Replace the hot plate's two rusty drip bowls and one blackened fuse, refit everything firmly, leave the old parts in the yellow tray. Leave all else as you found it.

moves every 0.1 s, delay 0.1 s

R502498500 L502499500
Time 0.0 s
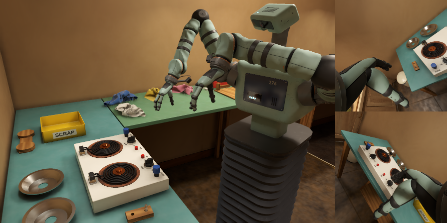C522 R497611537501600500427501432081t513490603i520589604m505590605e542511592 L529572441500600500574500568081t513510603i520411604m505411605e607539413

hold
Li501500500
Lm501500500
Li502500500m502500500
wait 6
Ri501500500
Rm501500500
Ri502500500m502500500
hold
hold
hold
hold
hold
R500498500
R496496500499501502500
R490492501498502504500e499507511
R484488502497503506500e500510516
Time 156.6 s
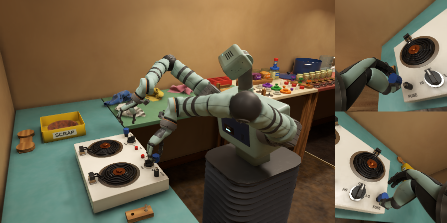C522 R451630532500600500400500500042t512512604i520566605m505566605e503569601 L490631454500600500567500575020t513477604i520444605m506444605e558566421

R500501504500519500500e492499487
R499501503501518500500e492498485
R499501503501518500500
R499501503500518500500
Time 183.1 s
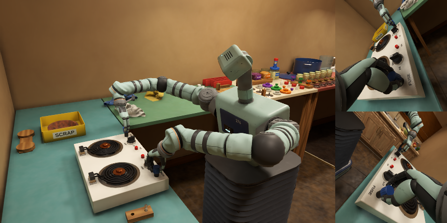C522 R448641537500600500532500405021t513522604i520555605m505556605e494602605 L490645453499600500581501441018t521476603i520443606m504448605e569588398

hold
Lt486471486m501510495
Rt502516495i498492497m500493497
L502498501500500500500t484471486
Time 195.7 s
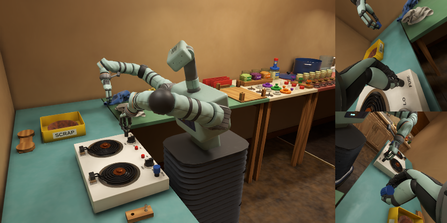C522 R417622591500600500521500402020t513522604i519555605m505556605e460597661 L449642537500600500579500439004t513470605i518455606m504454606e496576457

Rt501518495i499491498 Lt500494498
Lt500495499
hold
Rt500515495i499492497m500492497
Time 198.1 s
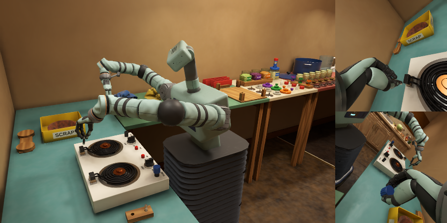C522 R417622591500600500521500402021t512522605i520555605m506556605e460597661 L410628488484599502596516477003t513469604i518454605m504453605e504582444

L470498461500489504500e487515507
L470498461501490504500e486516509
Rt502516495i499493498m499492497 L471499463501491505500e484517511
Rt502517495i499492498 L474498466501491504500e484516514
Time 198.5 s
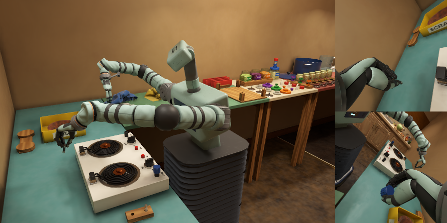C522 R417622591500600500521500402021t512522604i520555605m506556605e460597661 L394628468478598501597522494003t513469604i518454605m504453605e498589448

L481498475500493503500
Rt502517495m500491497 L489498485500496503500
L496498493500498502500
hold
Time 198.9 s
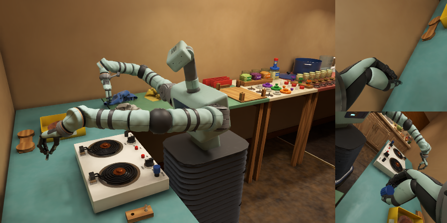C522 R417622591500600500521500402021t513522604i520555605m506556605e460597661 L386628458475597500597525503003t513469604i518454605m504453605e494593452

hold
Rt501516495m499492497
hold
hold
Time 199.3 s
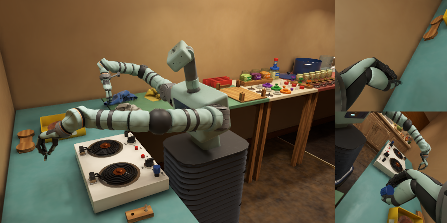C522 R417622591500600500521500402021t513522604i520555605m506556605e460597661 L386628457474597499597526503003t513469604i518454605m504453605e494593452

Rt502515496i498493498
hold
L502498501
hold
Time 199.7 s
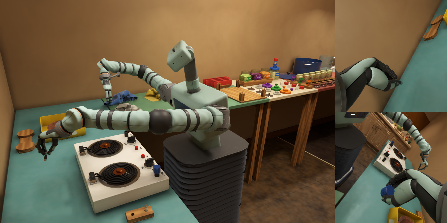C522 R417622591500600500521500402021t513522604i519555605m505556605e460597661 L386628457474597499597526503003t513469604i518454605m504453605e494592452

hold
Rt501516495i499492498
hold
B500500499
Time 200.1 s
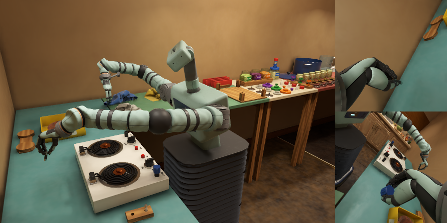C522 R417622591500600500521500402021t513522604i519555605m505556605e460597661 L386628458474597499597526503003t513469604i518454605m504453605e494592452

B500501493
B501502483
B502503471
B502505459
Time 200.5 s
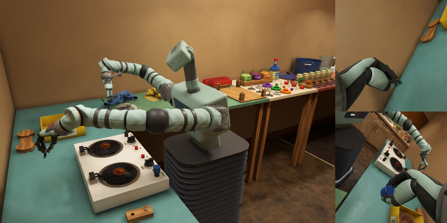C522 R419622596500600500516500401021t513522604i519555605m505556605e466597665 L381628465474597501597526498003t513469604i518454605m504453605e488592454

B503506448
B503507440
B503508434
B504508429
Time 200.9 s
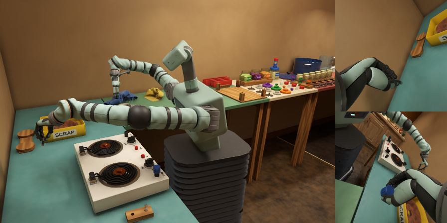C522 R426622613500600500500500400021t513522604i519555605m505556605e480597672 L369628489475597505595526483003t513469604i518454605m504453605e476592460

B505508426
B504508425
Rt500516496 B504508427
B504508431
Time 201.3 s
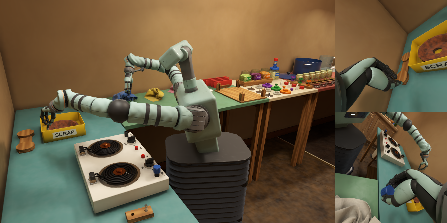C522 R443622639500600500475500403021t513522604i519555605m505556605e514597683 L357628533477597511588526460003t513469604i518454605m504453605e451593480

B503507436
B503506445
Rt501515496i500493498 B502506454
Rt501514496 B502504464
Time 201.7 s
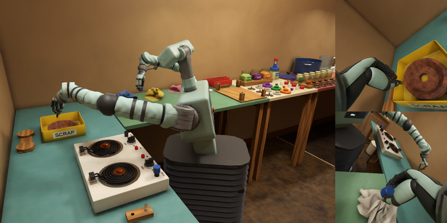C522 R458622652499600500460500408021t512522605i519555605m505556605e532597684 L356628561478597514580526446003t513469604i518454605m504453605e441592492

Ri499494498m500493497 B501503476
Rt501513496 B501501489
hold
Rt501514496
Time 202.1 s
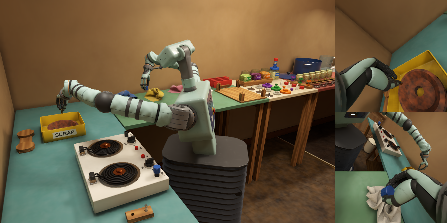C522 R464622656500600500454500411021t512522604i520555605m505556605e542597684 L356628572479597516577526442003t513469604i518454605m504453605e436592500

Rt501518495i499492498m500491497
Rt502520494i499491498
Rm500490496
Rt502519494
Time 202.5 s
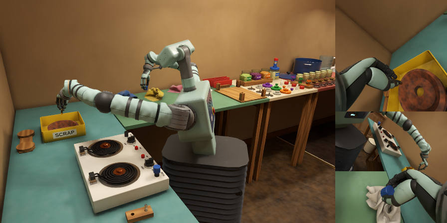C522 R464622656500600500454500411020t512522604i520555605m506556605e542597684 L356628572479597516577526442003t513469604i518454605m504453605e436592500

Rt502517495i499492498m499491497
Rt501515496i499493498m499492497
Rt501514496i499494498
Rt501513496m500493497
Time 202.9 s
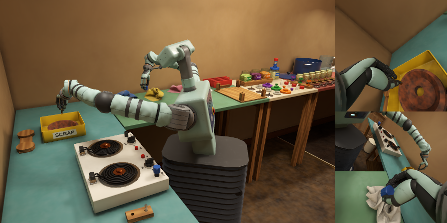C522 R464622656500600500454500411021t512522604i520554605m505556605e542597684 L356628572479597516577526442003t513469604i518454605m504453605e436592500

Rt502513497 L502503499
L502510499
Rt502516495i499493498m500492497 L503520499
Rt502517495 L503530500500501500500
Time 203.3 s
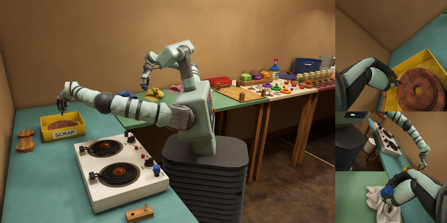C522 R464622656500600500454500411021t512521604i520554605m506556604e542597684 L356632572479597516577526442003t513469604i518454605m504453605e436594499

L503533501
L503531500
L502527499
L502524499
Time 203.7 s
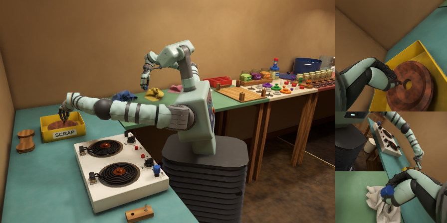C522 R463622656500600500454500411021t512522604i520554605m506556604e542597684 L357648573480597516576526441003t513469604i518455605m504453605e435602499

L502519499
L502515499i499502500e500508505
L502508498t500498500i500501500m500501500
L502501498t500501500i500500499m500499500
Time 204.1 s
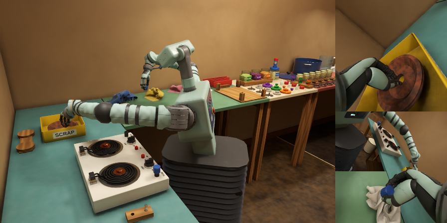C522 R464622656500600500454500411021t512522604i520554605m506556604e542597684 L357655573480597516576526441003t513469604i518454605m504453605e435605500

Lt500501500i500499500
Lt500502500i500498500m500498500
Lt500502500i500497500m500497500
Lt500504500i500496500m500496500
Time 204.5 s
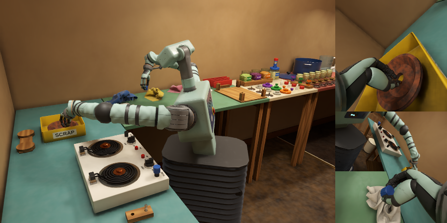C522 R464622656500600500454500411021t512522604i520554605m506556604e542597684 L357655573480597516576526441006t513471605i518453605m504451606e435605500

Lt500509500i500490501m500491500
Lt500510500i500489501m500490500
Li500491500
hold
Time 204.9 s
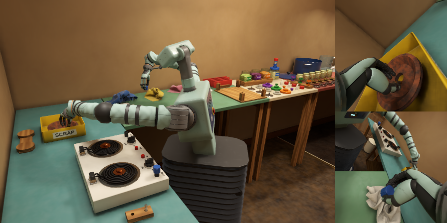C522 R464622656500600500454500411021t512522604i520554605m506556604e542597684 L357655573480597516576526441027t513481605i518442606m504441606e435605500

hold
hold
hold
hold
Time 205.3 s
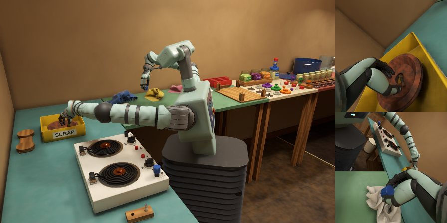C522 R464622656500600500454500411021t512522604i520554605m506556604e542597684 L357655573480597516576526441030t513482605i518440605m504439606e435605500

Rt503516496
hold
hold
R495498498e493494499 L502491499
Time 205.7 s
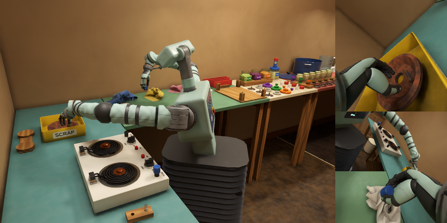C522 R464622656500600500454500411021t513522604i520554605m506556604e542597684 L357655573480597516576526441030t513482605i518440605m504439606e435605500

R487498497e483500501 L502481498
R475498495 L502469497
R464499492t501518494i498492497 L505460494500501500500t500496500i500502500m500503500
R456499490t502519494i498491497m499491497 L512464482499502499500i500501500m500502500
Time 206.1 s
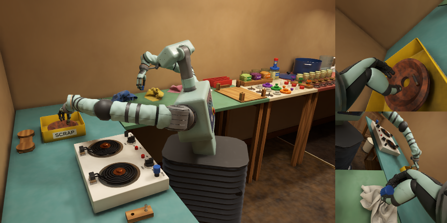C522 R455622655500600500454500411021t514522605i520554605m506556604e534599684 L357645572480597516576526441030t513482605i518440605m504440606e435601499

R452498489t502520493 L519472468498503498500t500493499i500503500m500502499
R451497488t502522492i498489497m499489496 L524483458498504498500t500499500i499500500m500501500
R451498489 L527493454498504498500t500496499i500503499m500502499e510489453
R452499490 L527498454498505497500t500502500i500501500m500501500e513491456
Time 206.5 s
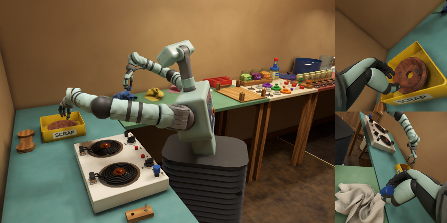C522 R433622651501600500455500411020t514523604i520555605m505556605e510608681 L365636558482597514574523437023t513477604i517442605m504442605e437592483

R452499491t501521493 L527499455497505497500
R454499492t501520493i499489496m500490496 L527500455497504497500
R459499492t501519494i499490497 L527500454497504496500
R470499493t501518494 L527499454497505496500
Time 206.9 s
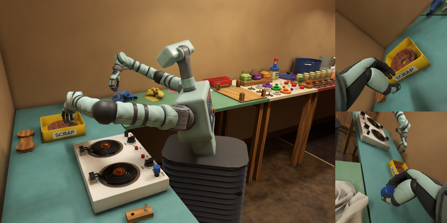C522 R410622647501600500455500411020t514523604i520555605m506556605e485607666 L378636536487598511570517431023t513478604i518443605m504443605e447588458

R482499495i499491497 L528499455497505497500
R492499498 L528499455497504497500
L527499455497504497500
L527499456498505497500
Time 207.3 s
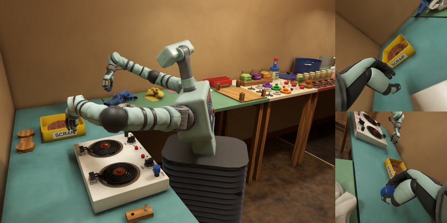C522 R405622645500600500455500411020t514522604i520555605m506556605e480606661 L388636518490599508566513426023t513479604i518443605m504443605e457588446

L527500455498505496500
Rt500519494 L526499455497505496500
L526499455497504497500
L527499455497504497500
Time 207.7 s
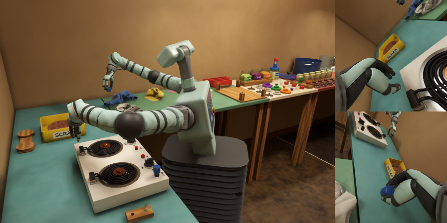C522 R405622646500600500454500411020t513522604i520555605m506556605e480606661 L400636499494600505561508421023t513479604i518443605m504443605e471588433

Rt501517495i499492498m499491497 L527499455497505497500
Rt501514496i499494498m499493497 L525499458497504497500
L523499462497504497500
L517500471
